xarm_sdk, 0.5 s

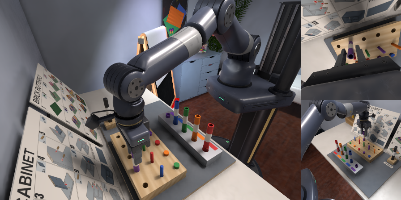R 617 350 120, 0 0 -100, 34 -94 0, 31. Base. Camera 613 640 471, -14 -84 -52, -98 18 -3
arm.set_servo_cartesian([616.9, 349.8, 119.6, 179.9, 0.0, 19.7])
arm.set_gripper_position(243)
base.move(0.0, 0.0, 0.0)

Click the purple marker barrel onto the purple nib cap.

arm.set_servo_cartesian([616.8, 350.4, 123.0, 179.9, 0.0, 19.7])
arm.set_gripper_position(1)
base.move(0.0, -0.1, 0.0)
